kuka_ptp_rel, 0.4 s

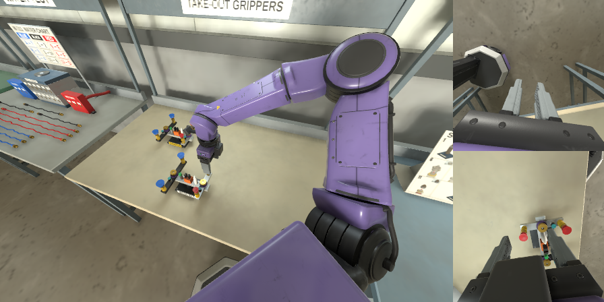R joints 142 29 35 113 109 68 -10, 460 -167 192, 1 0 -100, -65 76 -1, 70. L joints 134 104 62 126 -37 -137 2, 350 429 221, 0 0 -100, 96 27 0, 26. Torso joints 735. Base. Head -30 48. Camera 118 -39 669, 58 -33 -75, -50 -87 0

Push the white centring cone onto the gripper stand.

R: PTP_REL {A1 10.07, A2 8.39, A3 -8.73, A4 5.93, A5 -2.79, A6 3.05, A7 -6.33}
L: PTP_REL {A1 0.04, A2 -0.10, A3 -0.18, A4 -0.14, A5 -0.18, A6 0.20, A7 -0.19}
